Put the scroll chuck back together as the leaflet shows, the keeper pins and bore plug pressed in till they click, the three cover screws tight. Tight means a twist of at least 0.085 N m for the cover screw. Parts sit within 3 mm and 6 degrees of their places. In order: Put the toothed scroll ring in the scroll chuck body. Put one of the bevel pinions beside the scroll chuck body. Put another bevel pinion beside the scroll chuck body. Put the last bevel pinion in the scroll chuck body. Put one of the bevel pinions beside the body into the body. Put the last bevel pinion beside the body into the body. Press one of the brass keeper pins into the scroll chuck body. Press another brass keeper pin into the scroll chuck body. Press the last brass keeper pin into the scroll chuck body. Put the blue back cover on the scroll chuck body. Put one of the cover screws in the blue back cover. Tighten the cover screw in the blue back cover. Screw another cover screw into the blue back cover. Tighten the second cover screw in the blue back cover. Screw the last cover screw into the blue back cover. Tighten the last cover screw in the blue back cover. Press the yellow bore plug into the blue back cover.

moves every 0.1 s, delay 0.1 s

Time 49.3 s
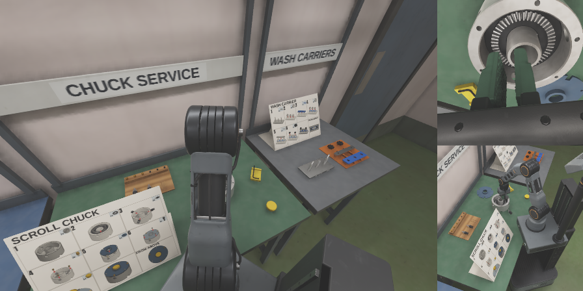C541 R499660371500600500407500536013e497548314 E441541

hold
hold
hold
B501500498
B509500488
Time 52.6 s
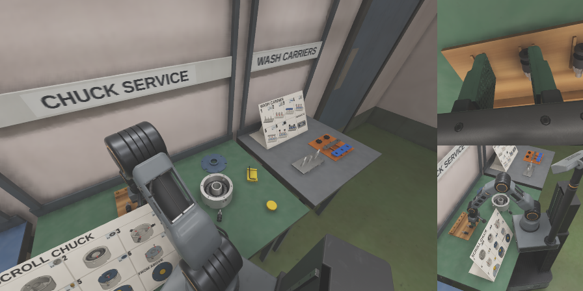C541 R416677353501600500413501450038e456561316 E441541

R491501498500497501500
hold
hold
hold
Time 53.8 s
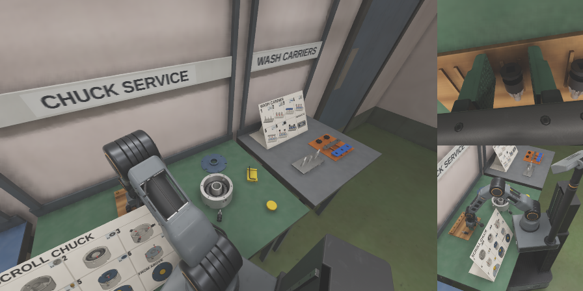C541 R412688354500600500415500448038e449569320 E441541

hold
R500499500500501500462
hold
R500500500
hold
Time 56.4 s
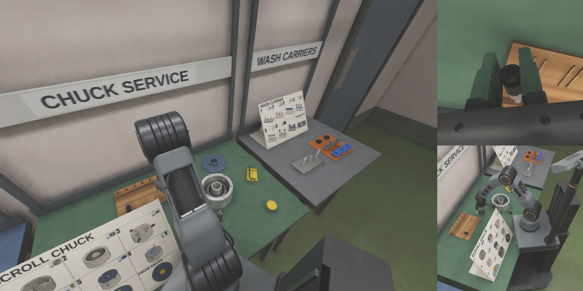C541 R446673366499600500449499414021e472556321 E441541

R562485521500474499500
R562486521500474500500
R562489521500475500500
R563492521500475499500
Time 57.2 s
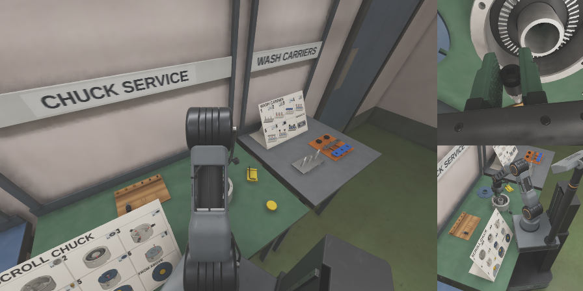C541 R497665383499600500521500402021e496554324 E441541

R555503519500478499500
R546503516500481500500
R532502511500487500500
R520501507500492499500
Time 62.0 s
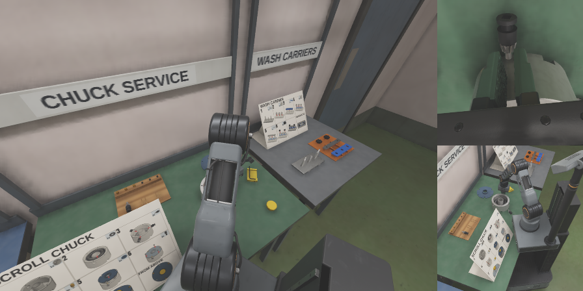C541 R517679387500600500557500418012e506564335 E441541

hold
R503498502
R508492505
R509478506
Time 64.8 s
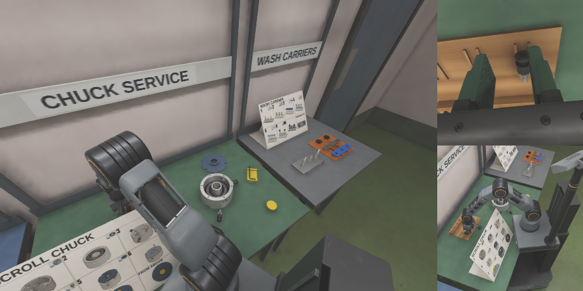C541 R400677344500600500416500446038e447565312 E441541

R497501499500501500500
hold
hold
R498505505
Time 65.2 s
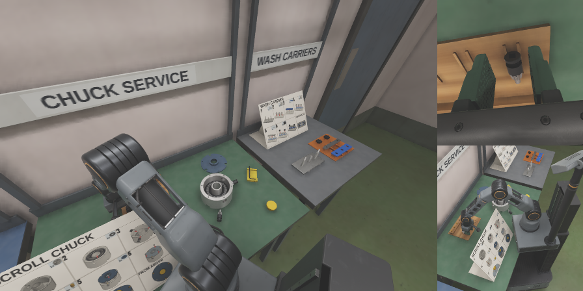C541 R398677343500600500415500448038e446566311 E441541

R496511509
R495518509
R496522506
R498520502
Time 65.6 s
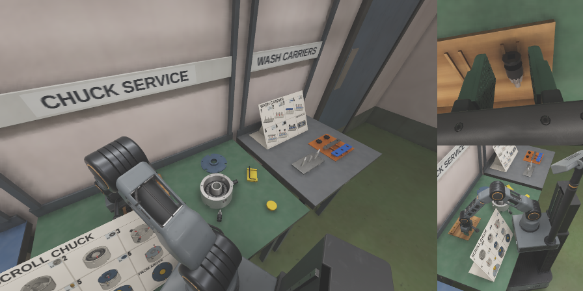C541 R396683346500600500415500448038e444569314 E441541

R499515501
R500508500
hold
hold
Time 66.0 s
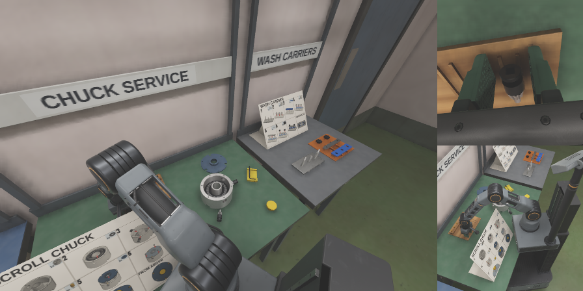C541 R396688347500600500415500448038e441574316 E441541

R500500500500500500462
hold
hold
hold
hold
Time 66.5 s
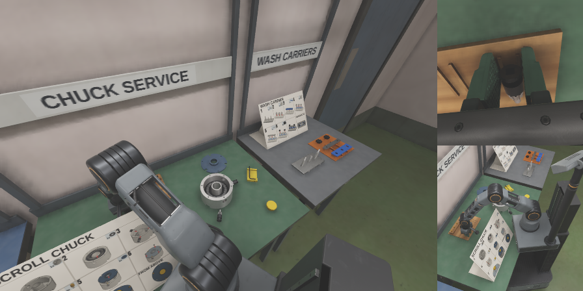C541 R396688347500600500415500448026e441574316 E441541

hold
R500499500
R500494500
R500488500
R500484500
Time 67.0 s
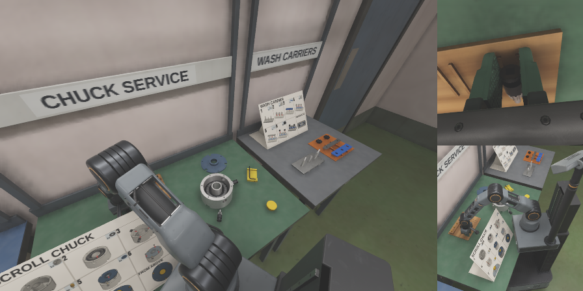C541 R396688346500600500415500448022e442574315 E441541

R500484500
R500488501
hold
hold
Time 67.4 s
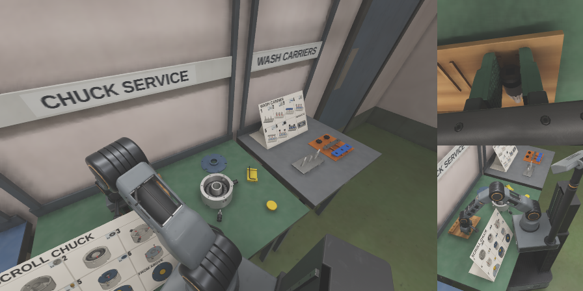C541 R396682347500600499415500448022e443570314 E441541

hold
R504497502501505500500
R509496505501510500500
R517494510501519501500
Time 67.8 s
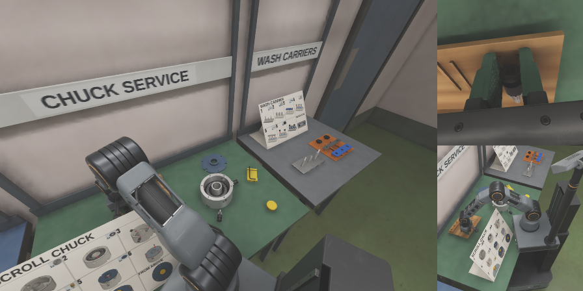C541 R397682347500600500413500451022e444570314 E441541

R525492515501526500500
R531490519501533500500
R535489521501536500500
R536489521501538500500
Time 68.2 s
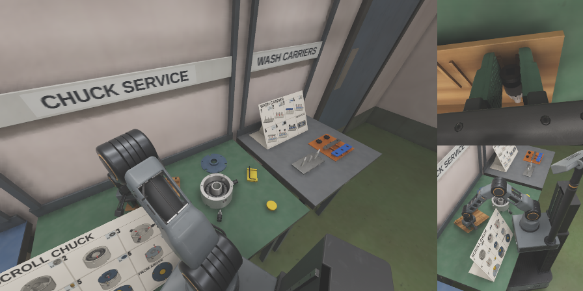C541 R406679353500600500402500482022e449566316 E441541

R537488521501538500500
R537489521500539500500
R537488521500539500500
R537489521501539499500
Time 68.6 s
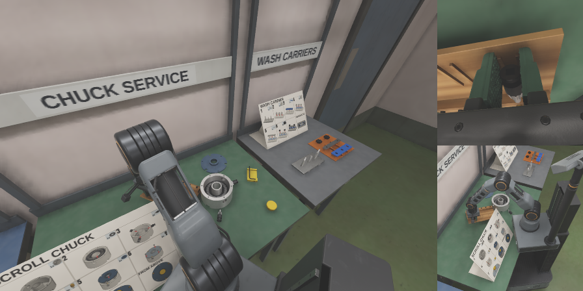C541 R422674363498600500410498544022e459561320 E441541

R544491522500539497500
R538491524500539499500
R535491522501539500500
R536491521501538500500
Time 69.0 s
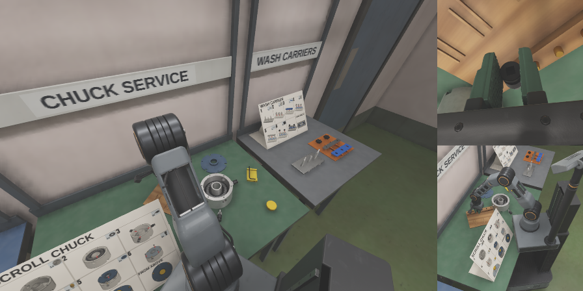C541 R438670372500600500448500585021e468558322 E441541

R537491521500538500500
R536493522500539499500
R535495522500538499500
R532497519500535500500
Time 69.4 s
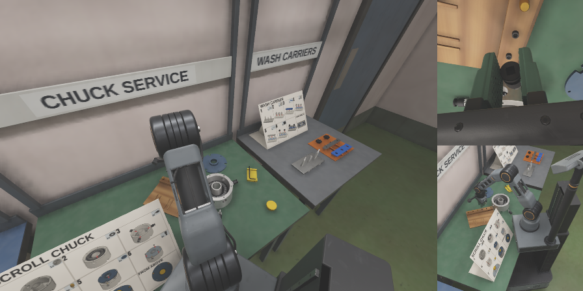C541 R453667381500600500502500600021e475557325 E441541

R528498516501530500500
R520499512501522499500
R512499508500513499500
R506499504500506500500
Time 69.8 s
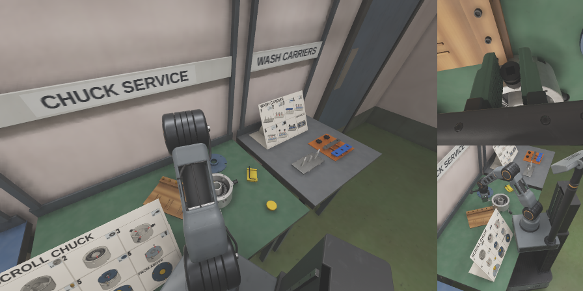C541 R463666387500600500540500592021e481558328 E441541

hold
R500500500
hold
hold
hold
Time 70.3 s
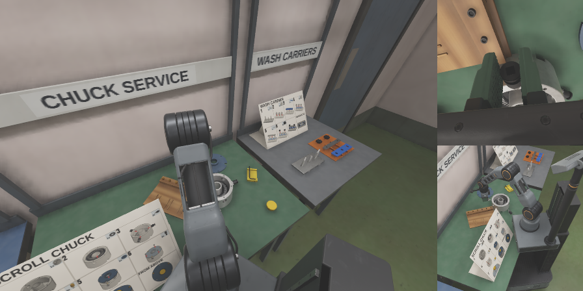C541 R464666388500600501542500591021e481558328 E441541

R499500496499497497500
R498501491499493493500
R496503484499487488500
R495504478498483484500
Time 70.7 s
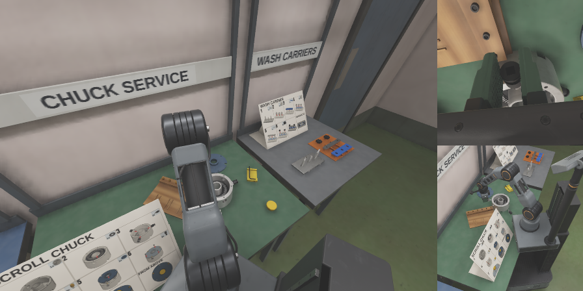C541 R464667386506600500536498593021e480558328 E441541

R494504476496481482500
R494504476495481483500
R495503482495485487500
R497502487496490491500
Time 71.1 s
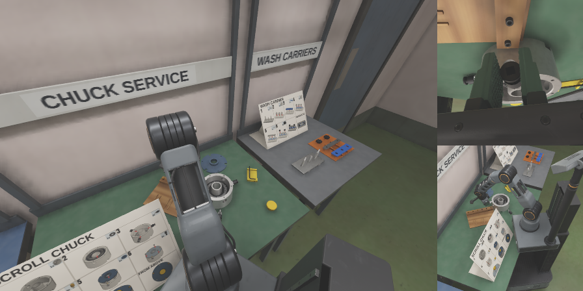C541 R462669376530595499509498600021e473558325 E441541

R499501494498495495500
hold
hold
hold
R499507500
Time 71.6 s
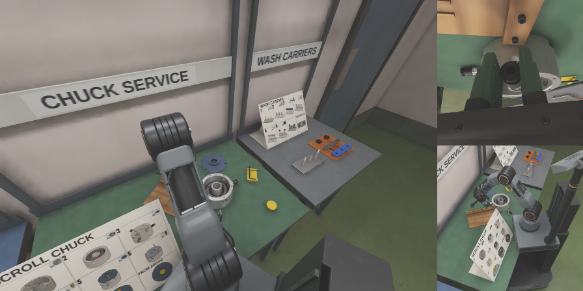C541 R461669373536593499503500600021e470559325 E441541

R499514499500500501500
R500521499
R501522499
R505517500
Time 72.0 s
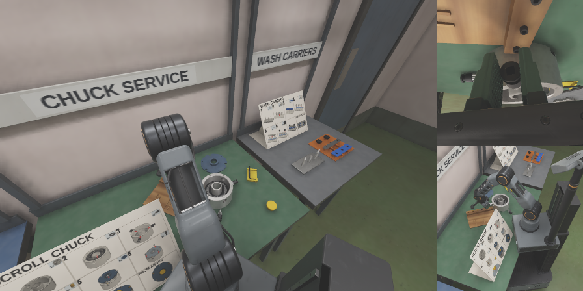C541 R461674373535594499503500600021e469562327 E441541

R509510500
R513503499
R514501499
R514500499
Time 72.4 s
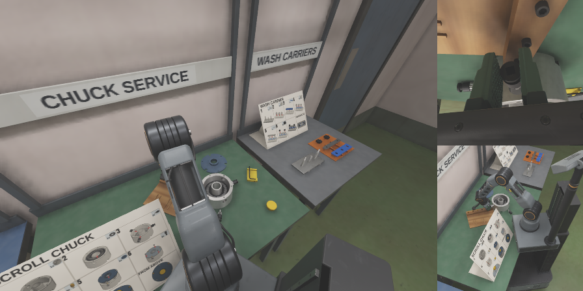C541 R464679373535594499503500600021e469564330 E441541

R515500500
R513499500
R511499500
R507500499
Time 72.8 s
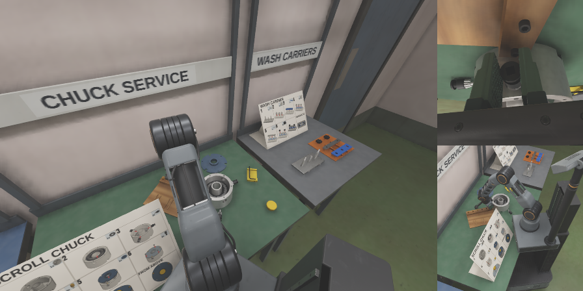C541 R470679373535594499503500600021e472563330 E441541

R503500500
hold
hold
R500500500500500500510
R500500500500500500509
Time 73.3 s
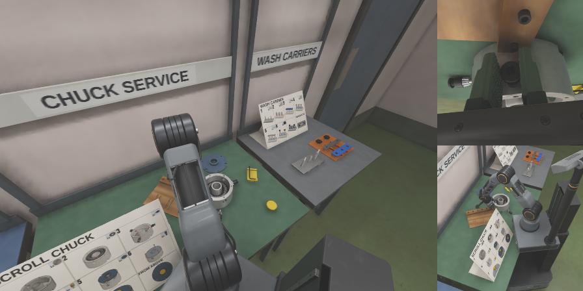C541 R472679373535594499503500600021e473562330 E441541

hold
hold
R499500500500500502500
R496500500500500506500
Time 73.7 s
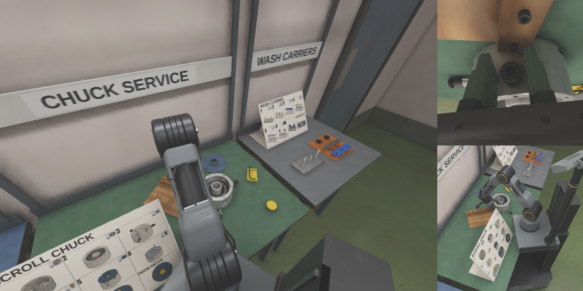C541 R472679373535594499503500600031e473562330 E441541

R494500500500500510500
R492501500500500513500
R491501500500500515500
R490500500500500515500
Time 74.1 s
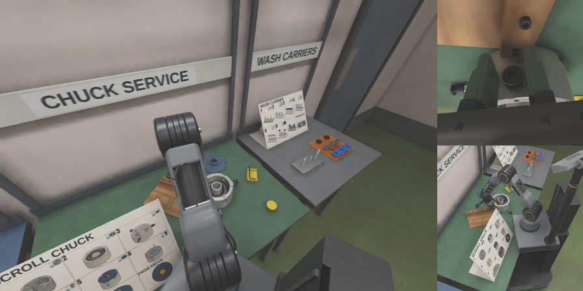C541 R470680373525597499503500600030e476561329 E441541

R491499500500500514500
R492499500500500512500
R495500501501500508500
hold
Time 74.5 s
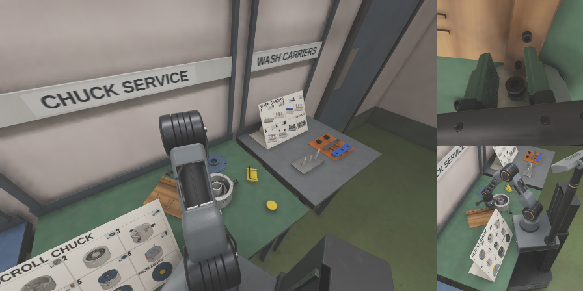C541 R466679373503600499503500600030e479559328 E441541

R499500500500500501500
hold
R500500500500500500483
hold
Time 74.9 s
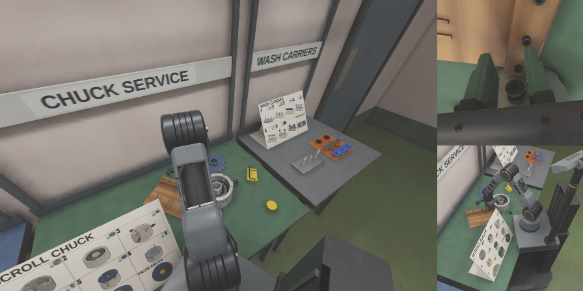C541 R465679373500600500503500600030e479559328 E441541

hold
hold
hold
hold
hold
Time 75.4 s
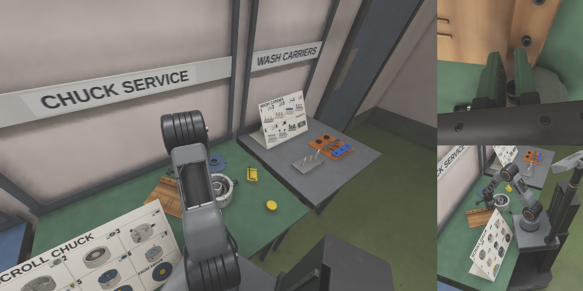C541 R465680373500600500503500600013e479559328 E441541

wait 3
R504499500
R508499499
R511500499
R512500500
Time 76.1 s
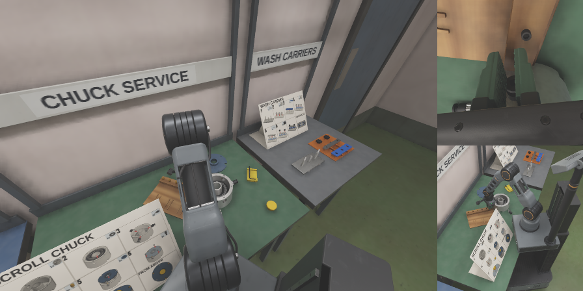C541 R467679373500600500503500600013e480559328 E441541

R511500500
R510500500
hold
hold
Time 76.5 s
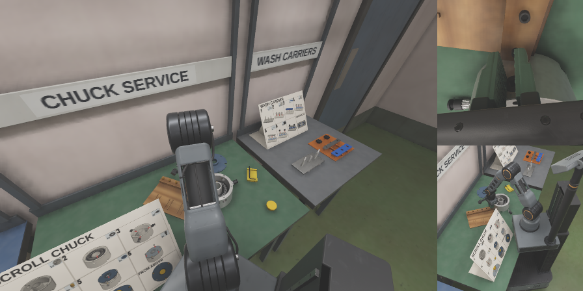C541 R472679373500600500503500600013e483558328 E441541

hold
R494498500
R487497502500501500540
R475496508500506500540
R467496514500510500540
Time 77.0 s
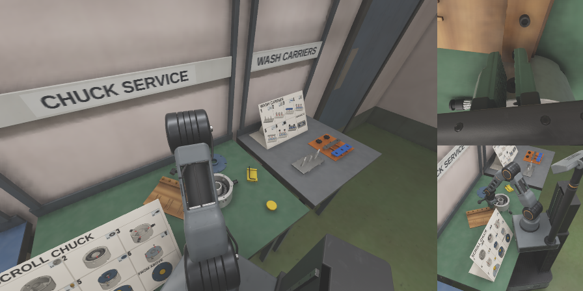C541 R469679373500600500503500600013e482558328 E441541

R461495517500513500540
R459495519500514500534
R460495519500514500500
R464496518500512500500
